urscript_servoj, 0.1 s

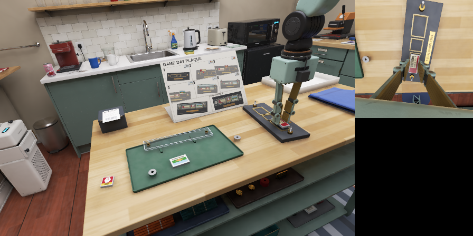R joints -2 50 104 0 26 11, 802 26 60, 0 0 -100, -16 -99 0, 31. Torso joints 225. Camera 331 615 464, 83 -26 -50, -34 -94 -9
servoj([-0.0336, 0.8662, 1.8163, -0.0012, 0.4607, 0.1935])
rq_move(210)
set_torso([0.225])

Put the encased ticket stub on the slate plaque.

servoj([-0.0335, 0.8737, 1.8167, -0.0010, 0.4520, 0.1934])
rq_move(224)
